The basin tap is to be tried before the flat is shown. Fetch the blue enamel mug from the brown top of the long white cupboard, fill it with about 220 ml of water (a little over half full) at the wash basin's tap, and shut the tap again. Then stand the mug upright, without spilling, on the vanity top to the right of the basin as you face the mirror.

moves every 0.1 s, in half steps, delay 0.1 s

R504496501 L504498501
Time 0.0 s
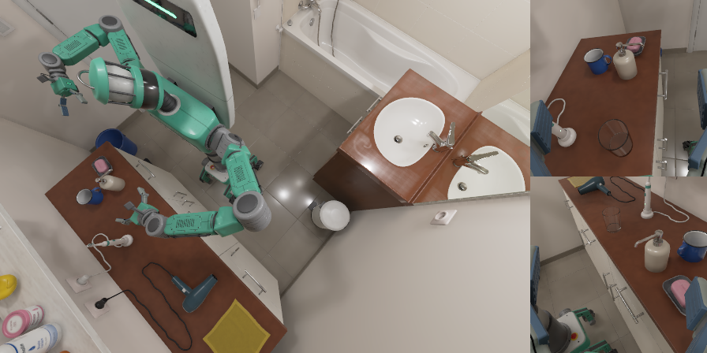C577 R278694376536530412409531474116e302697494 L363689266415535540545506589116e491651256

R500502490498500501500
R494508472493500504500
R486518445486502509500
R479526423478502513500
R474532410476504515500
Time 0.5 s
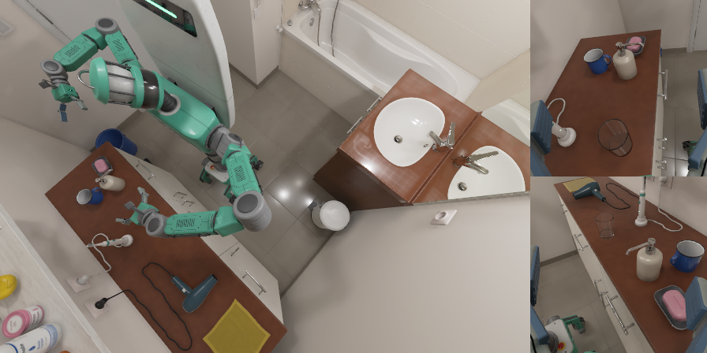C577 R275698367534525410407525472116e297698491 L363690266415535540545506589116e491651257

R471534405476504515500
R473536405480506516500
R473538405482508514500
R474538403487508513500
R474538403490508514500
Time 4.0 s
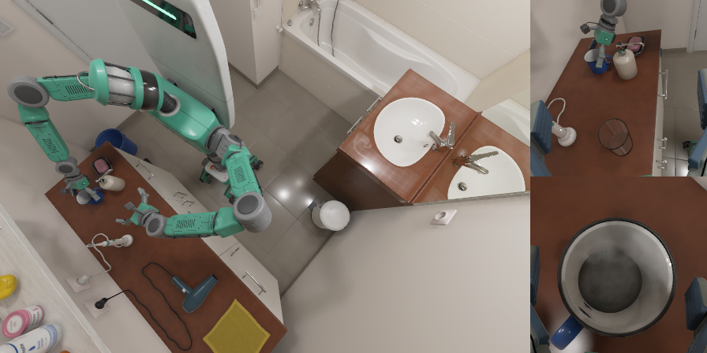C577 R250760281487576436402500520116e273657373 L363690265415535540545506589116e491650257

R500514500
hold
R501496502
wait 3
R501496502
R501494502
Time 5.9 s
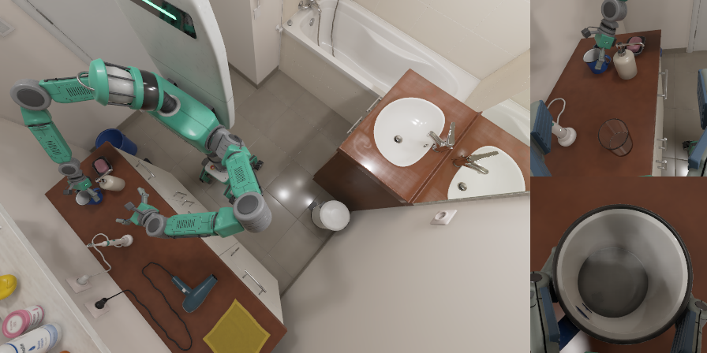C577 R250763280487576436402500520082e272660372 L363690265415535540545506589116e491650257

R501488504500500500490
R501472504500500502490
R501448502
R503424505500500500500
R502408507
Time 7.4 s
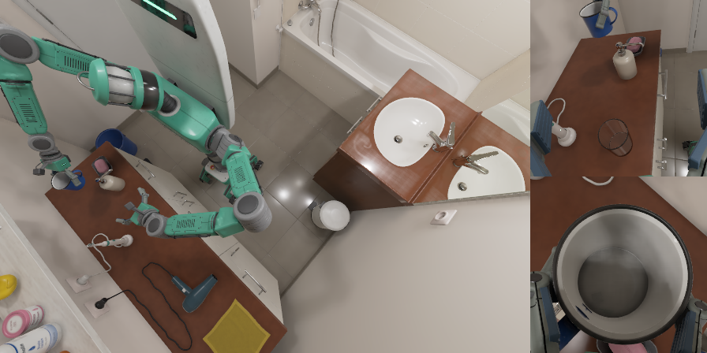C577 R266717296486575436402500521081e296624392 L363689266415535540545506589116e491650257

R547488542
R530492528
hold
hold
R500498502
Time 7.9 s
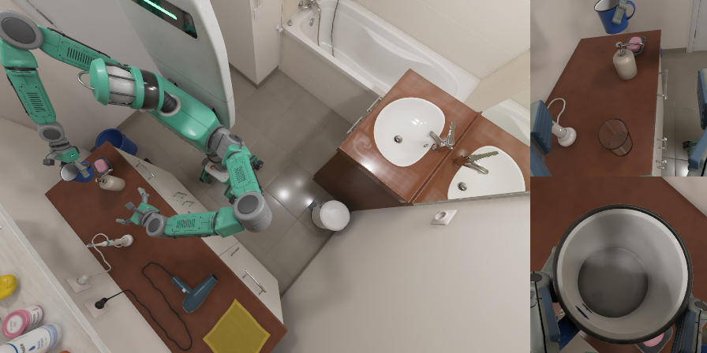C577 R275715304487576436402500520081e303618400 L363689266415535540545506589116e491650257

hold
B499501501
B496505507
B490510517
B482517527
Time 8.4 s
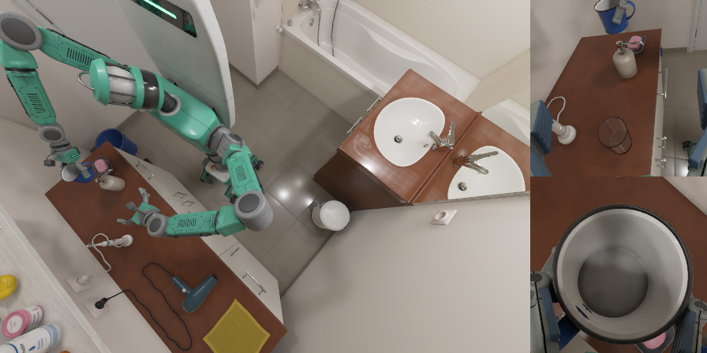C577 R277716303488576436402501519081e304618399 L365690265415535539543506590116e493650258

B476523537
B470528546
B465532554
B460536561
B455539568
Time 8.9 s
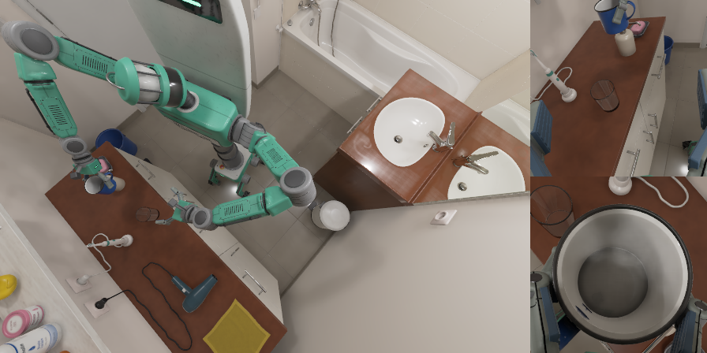C577 R311715287498576435400500503081e320618388 L405690265409535524528506596116e528651276

R502496507498500500500 B451541573
B449544576
R501494506 B448545578
B447546580
B446546581
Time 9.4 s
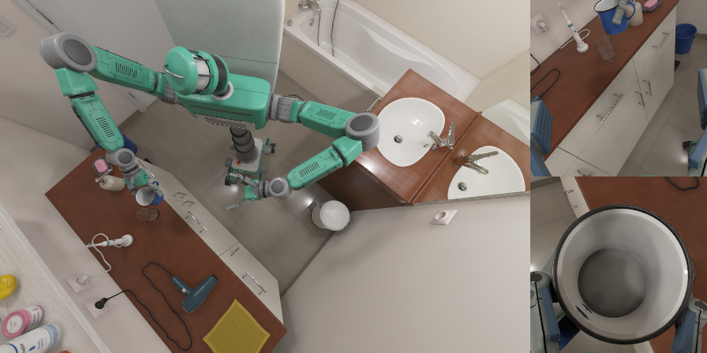C577 R373715275517576437403500475081e351618375 L469690280406535498500506600116e582650323

B448545579
B450543576
B452541572
B456538566
B461535560
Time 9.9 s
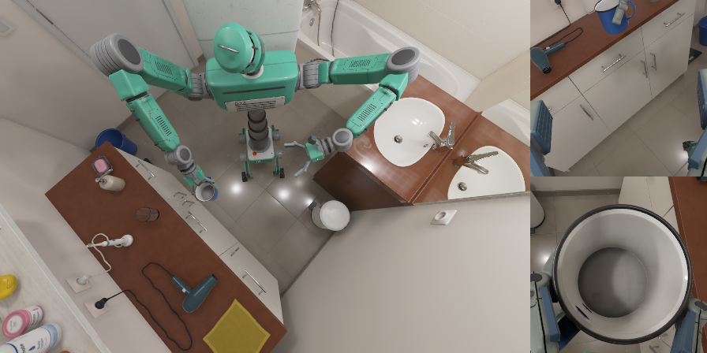C577 R438715281534576444414500448081e388618370 L528690313410534472472506596116e624650387

B466531553
B471526544
B477521535
B484516526
B491510516
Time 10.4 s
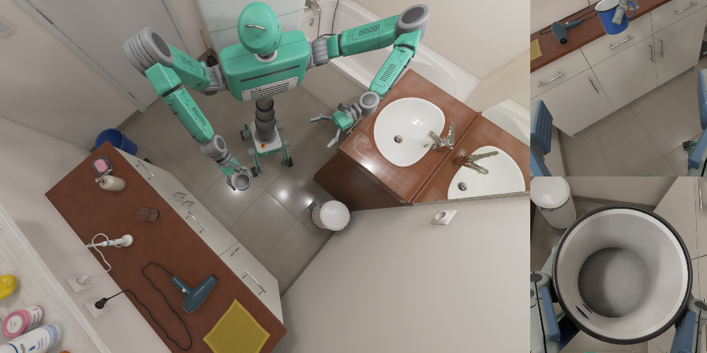C577 R473715294543576450424500435081e411619373 L558689340417534457456506590116e640650433

B496504507
B500505504
B503512507
B504522512
B505531517
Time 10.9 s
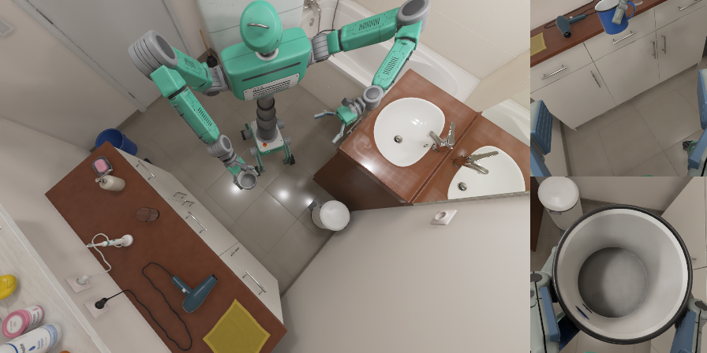C577 R479716294545575452426501432081e418619373 L561689343418535455454506588116e644650442

B506539521
B507546526
B507551530
B508556534
B509560537
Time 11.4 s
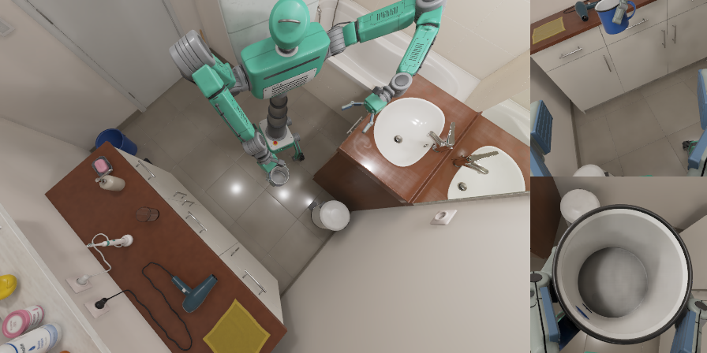C577 R520715299549576457434500425081e448618372 L597690356423535447445506583116e666651461

B509564538
B509567540
B509569541
B510571542
B509570542
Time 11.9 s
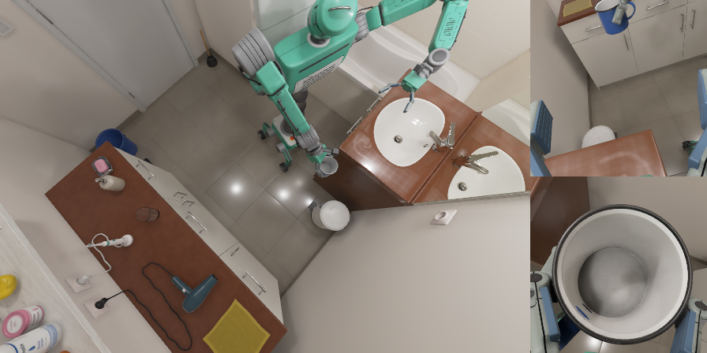C577 R576715311555576464445500416081e492618372 L644690379432535436433506574116e696651492

B509568541
B509565539
B509562537
B508557534
B507552531
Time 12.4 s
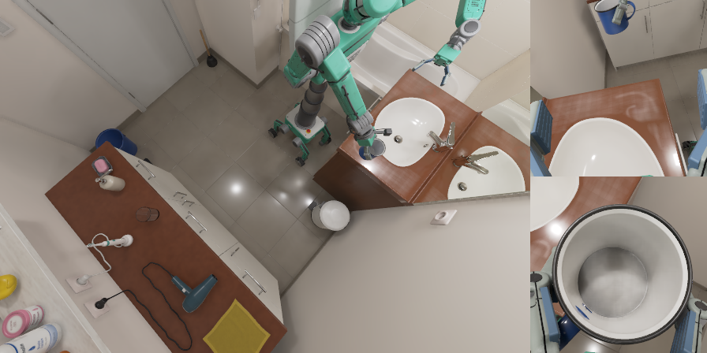C577 R630715332559576473458500409081e538618380 L687690409442534426423506564116e722650528

B506545527
B506538523
B505530518
B504522513
B502514508
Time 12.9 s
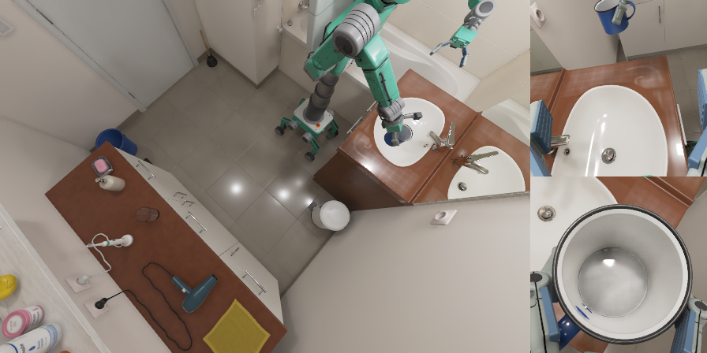C577 R660715349561576478466500406081e566618387 L711690430448534422418506557116e735650553

hold
hold
hold
hold
hold
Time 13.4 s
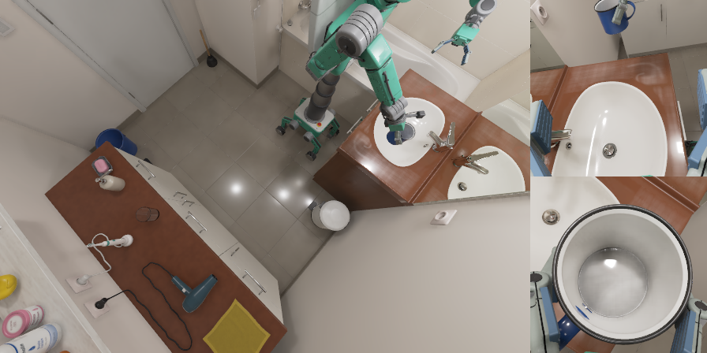C577 R662715349562575479467501406081e570619389 L711689432449535421417506556116e737650557

hold
hold
hold
hold
hold
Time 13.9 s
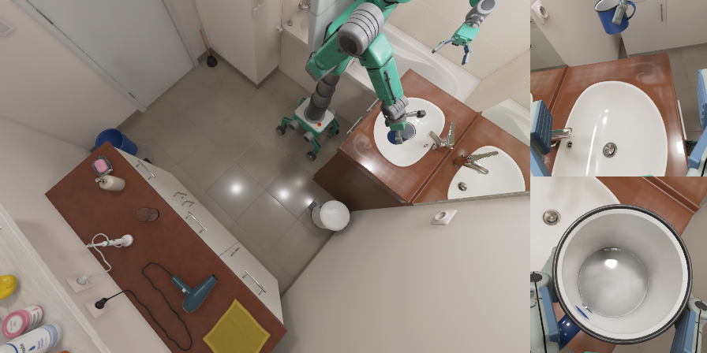C577 R663715350562576479467500406081e571618390 L712690432449535421417506556116e737650558

R509512506500498500500 L510508492502496499460
R521532515500496500500 L525522481504492499460
R538554521500492500500 L545538466509488498460
R549568528500490500500 L560550457511486498500
R555576530500490498500 L567556452513484497500
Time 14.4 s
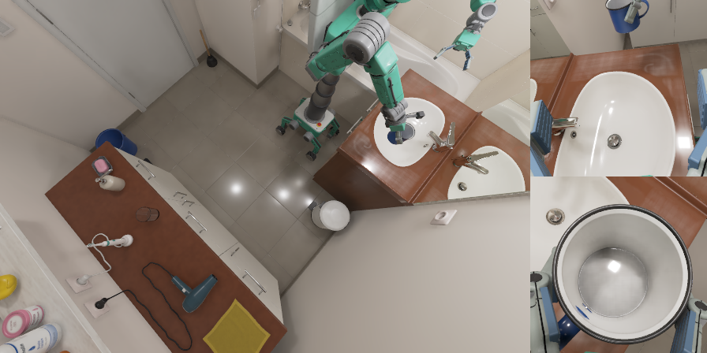C577 R667722353562576481470500405081e577621385 L718694428454538420415505552116e738650553

R556580534500488498500 L569560453513482497460
R555580536500488500500 L569558453513480497483
R555580536500488500500 L569558453513480497500
R555580536500488498500 L569558453514482495500
R556580534500488498500e576574475 L569558451514482495500
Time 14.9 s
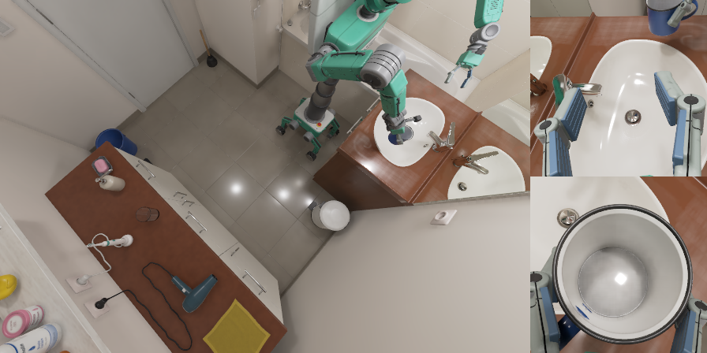C577 R685747363564576488481500402081e596636374 L739713414468550419407500537064e740651536

R556580534500488500500e576576483 L569556451513482497500
R555580536498490500500e571580486 L569558453513482497500
R555580536499490498500e568584490 L565558452511482497500
R556578532500488498500 L559560450511482497500
R561572529500488500500 L548562446509484496500
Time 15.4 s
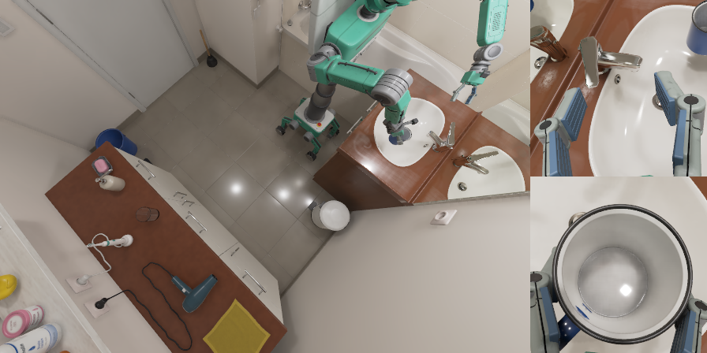C577 R701769372565576494491500400081e615656370 L758730400482560422402499522064e741657516

R565562522500492500500 L534564442507488496500
R571544513500494498500 L518562441505492497500
R573528503 L505556444502494499500
R573514495498498500500 L497544454
R572504491498498500500 L493530470
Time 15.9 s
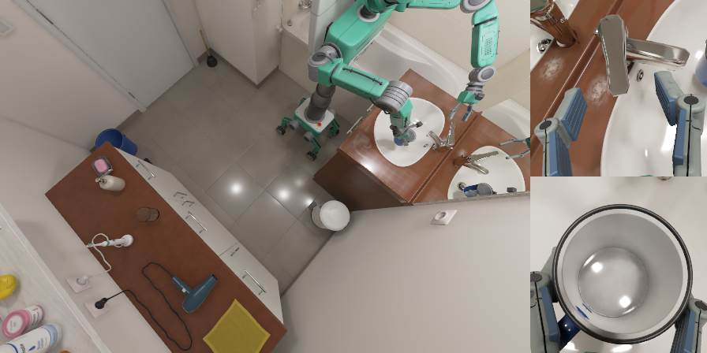C577 R720784375565576499497501400081e629675373 L766747385489565424401500514064e738670495

R569496488 L495512486
R565494487
R554496488
R541496493
R520494494 L496496501
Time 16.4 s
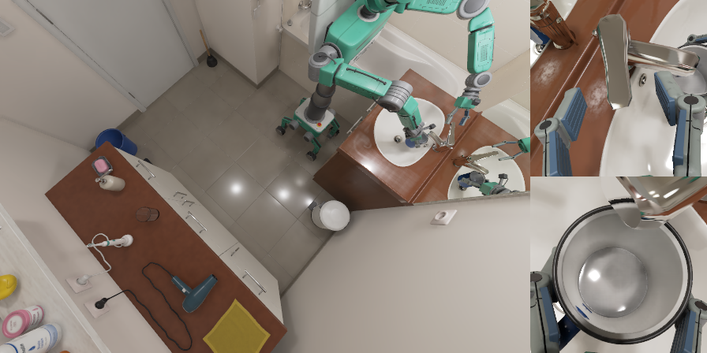C577 R738785372565576499498500400081e639685382 L765750382490564424401500513064e737674491

hold
R496494499
hold
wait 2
L496494501
L495492503
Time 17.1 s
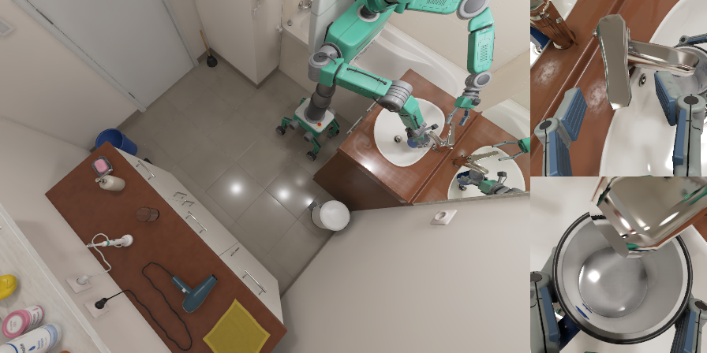C577 R740784372565576499498500400081e640687383 L765750382490564424401500513064e737674491

hold
hold
hold
L495512486
L494524472
L493530468500502500500
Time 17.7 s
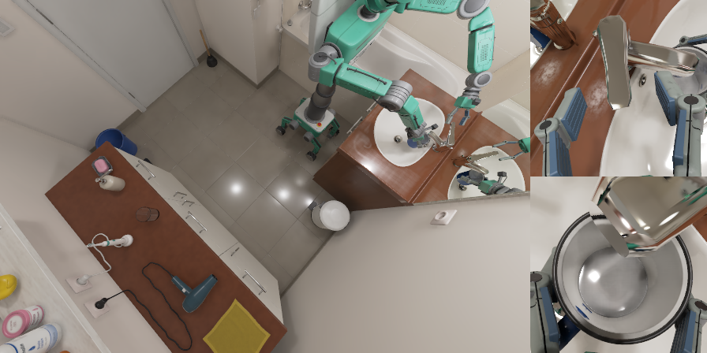C577 R740784372565576499498500400081e640687383 L765750381490564424401500513064e737675490

L496524472
L495514485
hold
L496494501
L496494501500500500460
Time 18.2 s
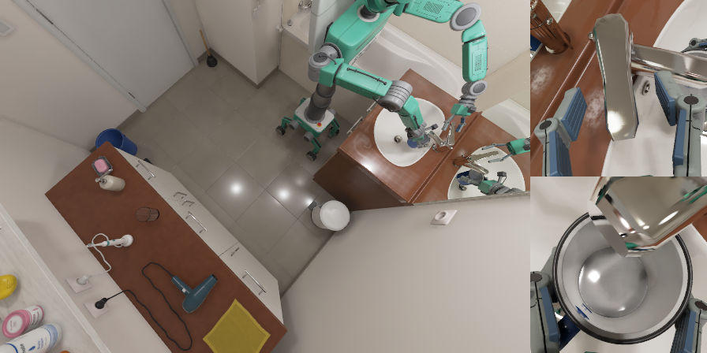C577 R740784372565576499498500400081e640687383 L765757375489564424401500514064e735683484

L496496501500500500460
L496498501500500500460
hold
L498496501500500500460
L498496501500500500463
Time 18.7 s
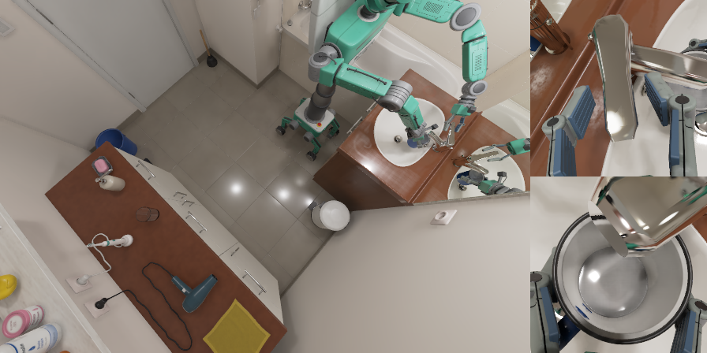C577 R740784372565576499498500400081e640687383 L765757375489564424401500514049e735683484

L498496501
hold
L498494501502500499500
L498488500509500498500
L499480498517500496500
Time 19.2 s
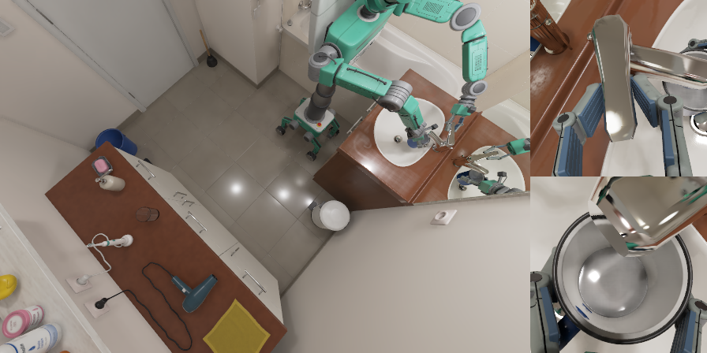C577 R740784372565576499498500400081e640687383 L765757375489564424401500515026e735682484

L497476495524500495500
L498474493524500495500
L498476493522500495500
L498480493515500495500
L499486498507500496500
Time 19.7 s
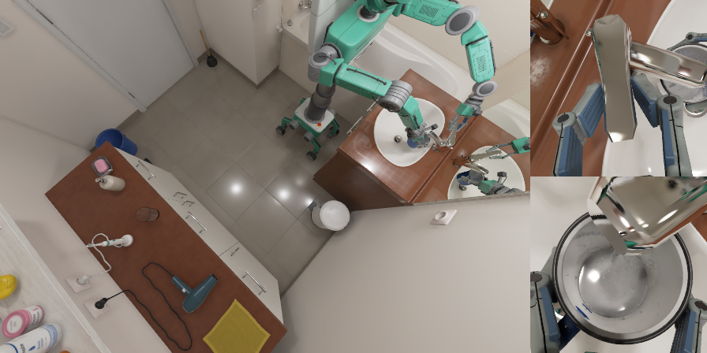C577 R740784371566576499498500400081e640687383 L764753374490577437401499514026e725679474

hold
hold
hold
hold
hold
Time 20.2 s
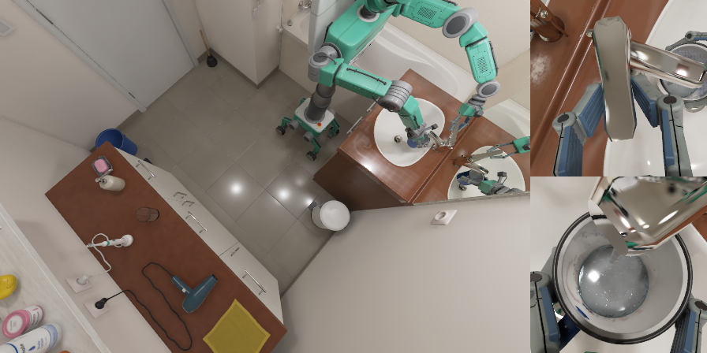C577 R740784372566576499498500400082e640687384 L764751373491581442401499514026e723679472

hold
L498496501
hold
hold
hold
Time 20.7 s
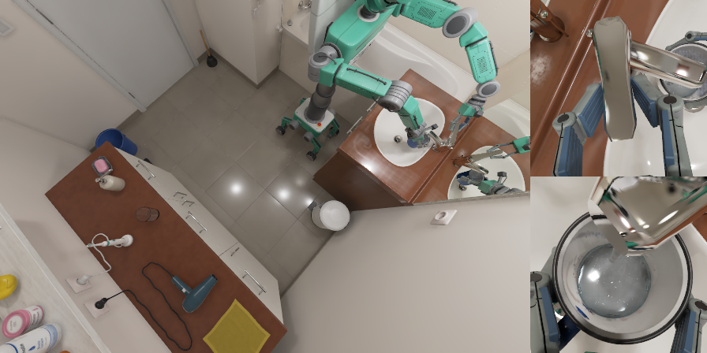C577 R740784372566576499498500400082e640687383 L764751373491581442401499514026e723679472

hold
hold
hold
hold
hold
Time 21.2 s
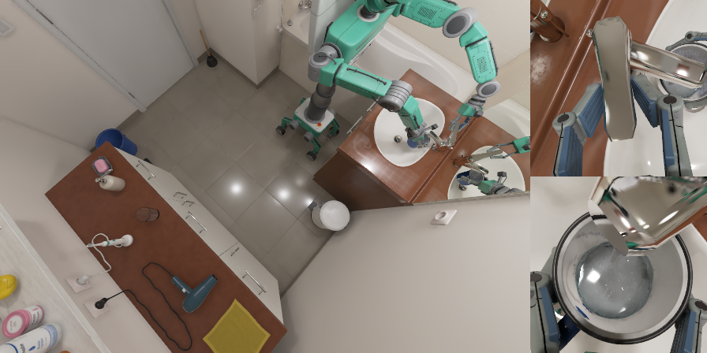C577 R740784372565576499498500400082e640687383 L764751373491581442401500514026e723679472

hold
hold
hold
hold
hold
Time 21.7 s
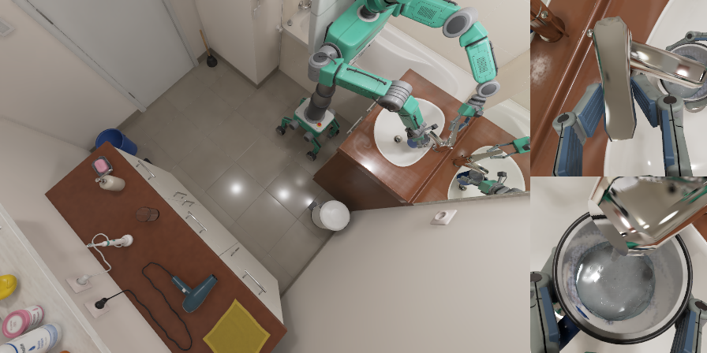C577 R740784372565576499498500400082e640687383 L764751373491581442401500514026e723679472

hold
L498496501500500500500
hold
hold
hold
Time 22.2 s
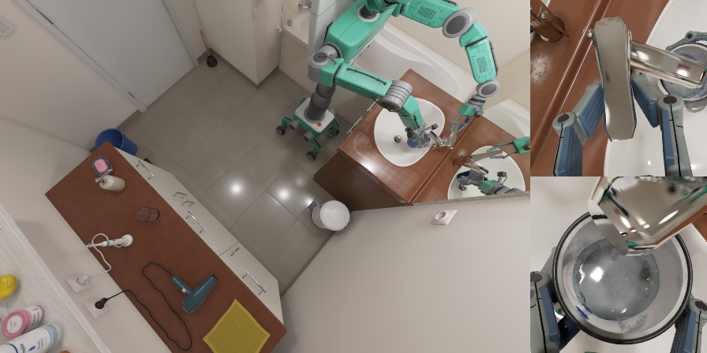C577 R740784372566576499498500400082e640687383 L764751373491581442401500514026e723679472

hold
hold
hold
hold
hold
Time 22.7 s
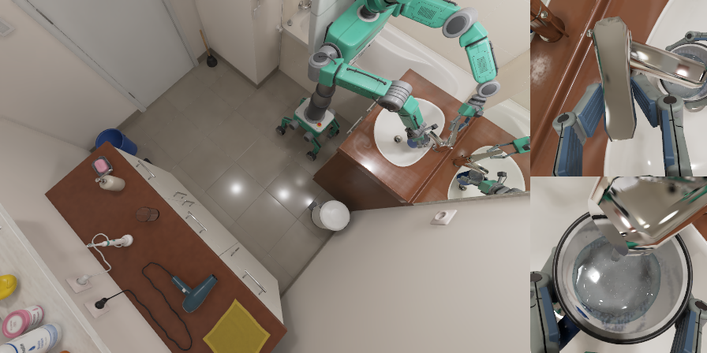C577 R740784372565576499498500400082e640687383 L764751373491581442401500515026e723679472

hold
hold
L499508506487498501500
L500518510472500504500
L499526512468500505500
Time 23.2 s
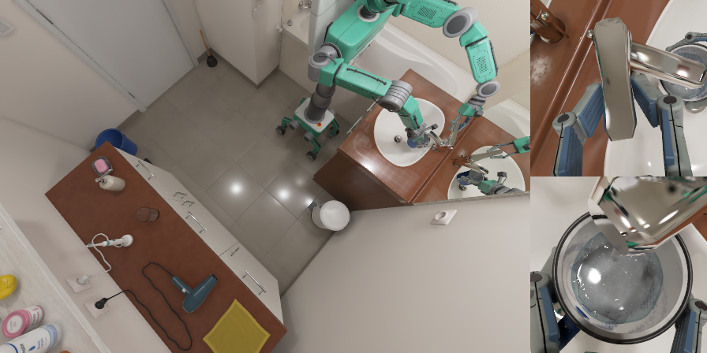C577 R740784372566576499498500400082e640687384 L764751373491580441401500515026e725679474

L500526510470498505500e554544548
L498518508479498503500
L499510504487498503500
hold
hold
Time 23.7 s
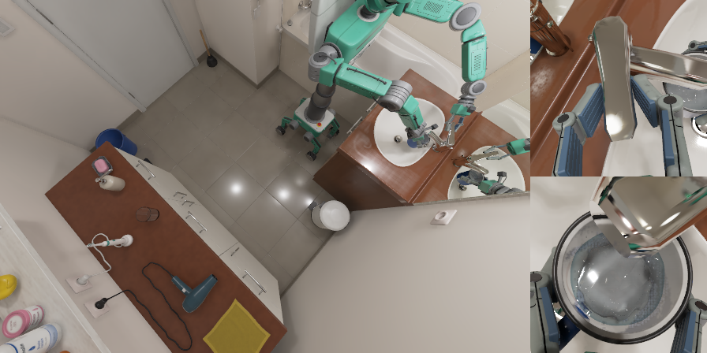C577 R740785372565576499498500400082e640687384 L765757375489562422401500515026e736684486

hold
R479494501 L498502501502500500540
R461494501 L498502501500500500540
R438494500 L498502501500498500540
R420494499 L500502502502498500540
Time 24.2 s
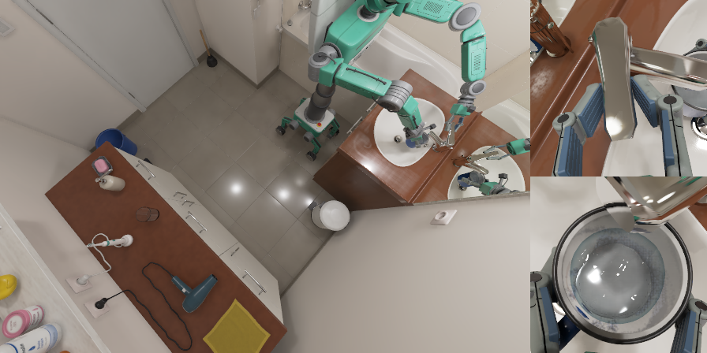C577 R736784372566575498498500400082e638685381 L765757375488561422401500515026e737685486

R410484499502502500500 L495498503502500500537
R405474494502504500500
R406464488500506500500e448448467 L493494502
R410456480500508500500e447444473 L495494503
R416446474502512500500e445442479 L499484514
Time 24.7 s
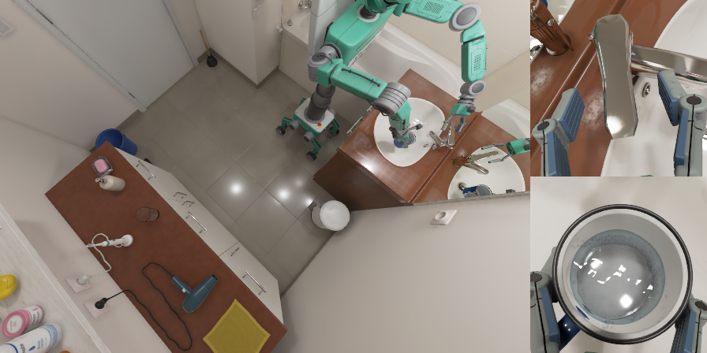C577 R713780370566575497495500400082e625672370 L765757375489562422401500514070e737684486

R417442468502514500500 L501470529
R415444467500514500500 L503454546
R414450465500516502500 L505442557
R412458462500520502500 L506436561
R409468458500522500500 L507438563
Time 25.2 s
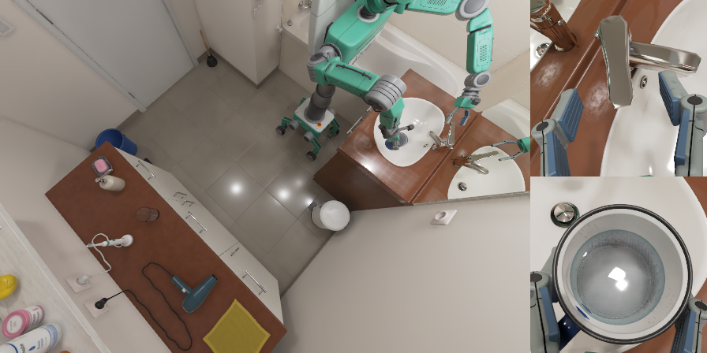C577 R691767362565575489483501402082e608655365 L766749384489562422401500514070e740675495

R408480455500524500500e447476489 L508440562
R406490455500524500500 L505442557
R406494455500526502500 L503452546
R408500455500526502500 L503466532
R427512462500520500500 L500482516
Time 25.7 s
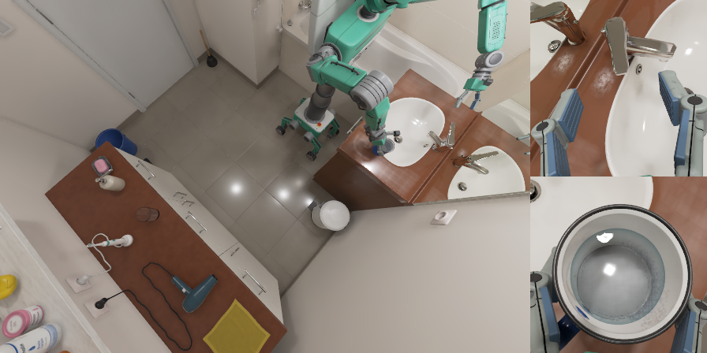C577 R667763350561575475462501408082e591648361 L768734399489562422401500514070e741661510

R447524473500516500500e478522478 L501494506
R471530485e502526484
R488530497
R498522501 L499496504
R499512504
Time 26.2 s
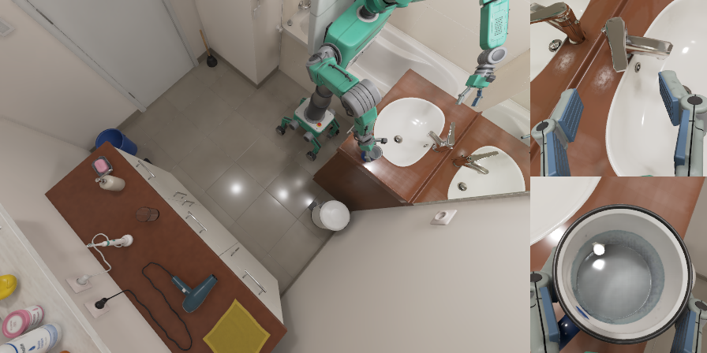C577 R655770343557576469451501413082e585653356 L768732400489562422401500514070e740659511

R497506503
hold
hold
hold
hold
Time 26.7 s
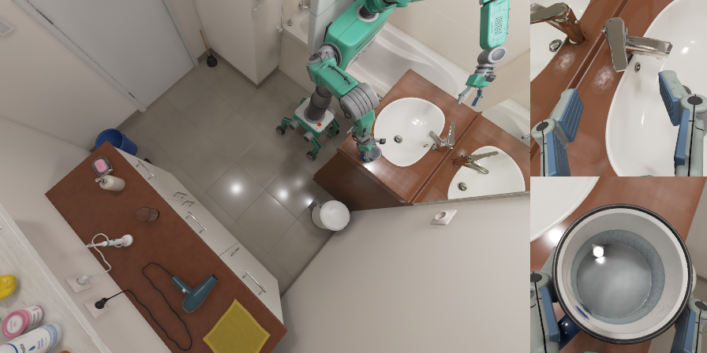C577 R655771344558575468451501413082e584655355 L768732401489562422401500514070e741659511

L500498500
L502498500
L501498502
hold
hold
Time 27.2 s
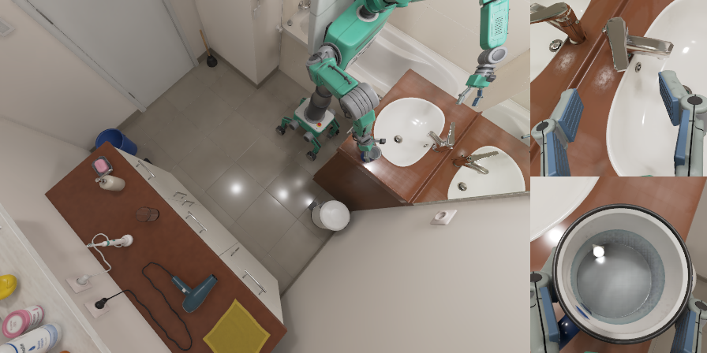C577 R655771344558575468451501413082e584655355 L768732401489562422401500514070e741660511

hold
R500506502501500502534
hold
hold
hold
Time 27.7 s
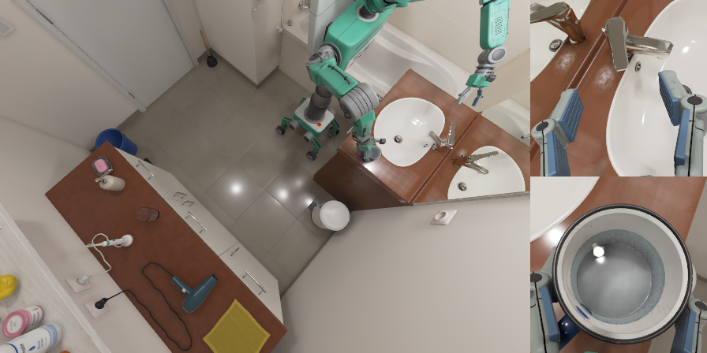C577 R655771344558575468451501413082e584655355 L768732401489562422401500514070e741660511

hold
hold
hold
hold
R495490505
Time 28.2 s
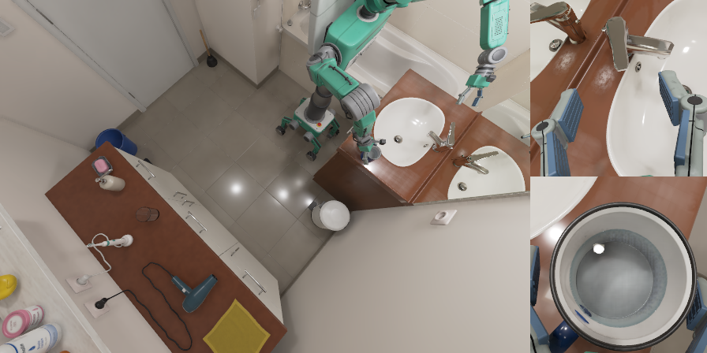C577 R655772344558575469451501413116e585655355 L769732400489562422401500514070e741659511

R488478507
R478462513
R469444519
R464434522
R459430523e462438540
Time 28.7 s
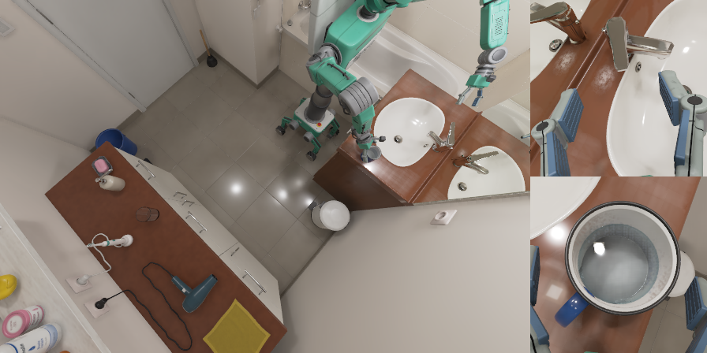C577 R651765346558575469451501413116e580649358 L769732400489562422401500514070e741659511

R459430523
R464434522
R469444517
R476458513
R486476509
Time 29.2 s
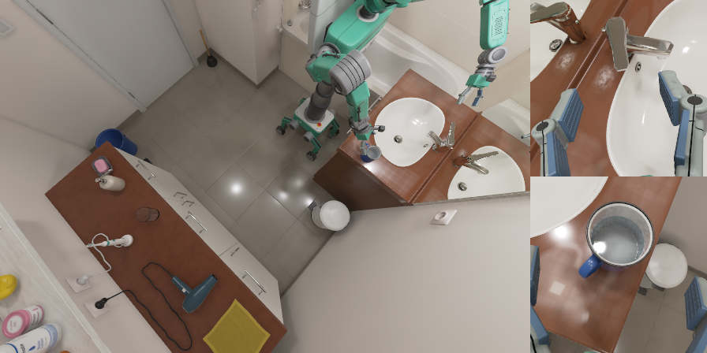C577 R641748351558575469451501413116e567633369 L769732401489562422401500514070e741660511

R495488505
R500496502
hold
hold
hold
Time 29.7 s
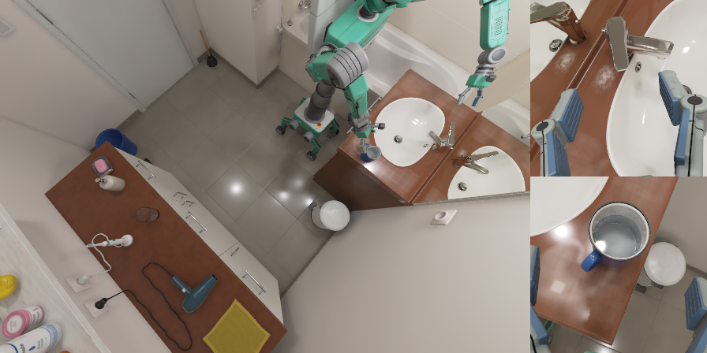C577 R639745352557576469451501413116e565631371 L769732400489562422401500514070e741660511

hold
R499498504
hold
hold
R500496502
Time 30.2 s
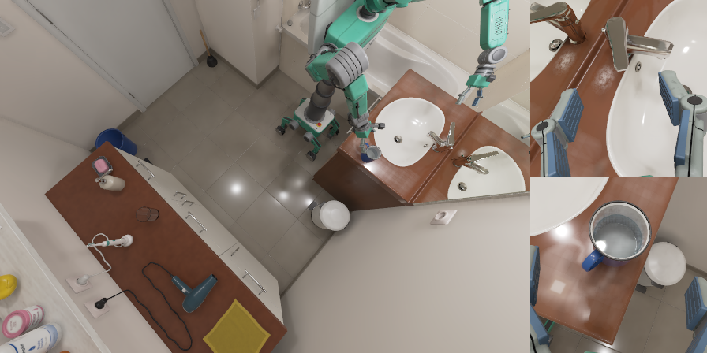C577 R639745352557576469451501413116e565631371 L769732400489562422401500514070e741660511

hold
hold
hold
hold
hold
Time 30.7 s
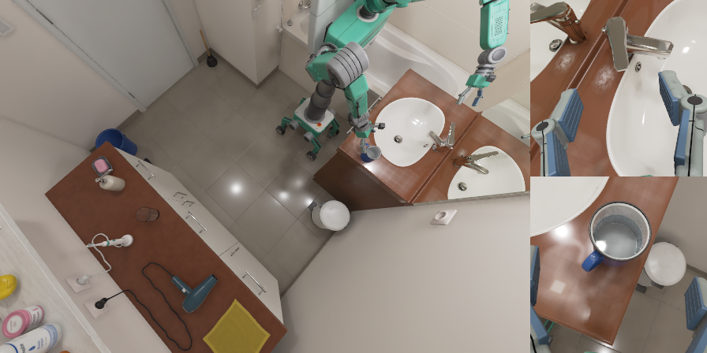C577 R639745352557576469451501413116e565631371 L769732400489562422401500514070e741660511

hold
hold
hold
hold
hold
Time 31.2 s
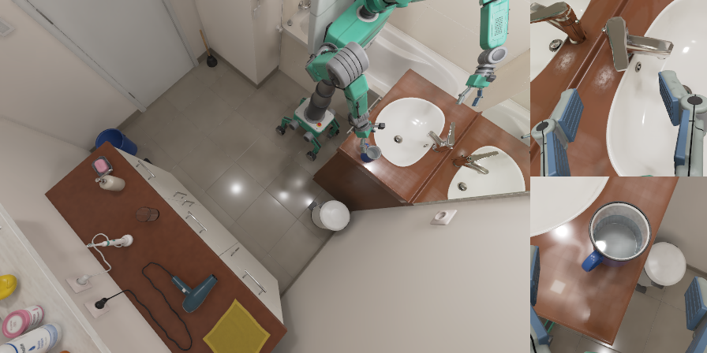C577 R639745352557576469451501413116e565631371 L769732400489562422401500514070e741660511

hold
hold
hold
hold
hold
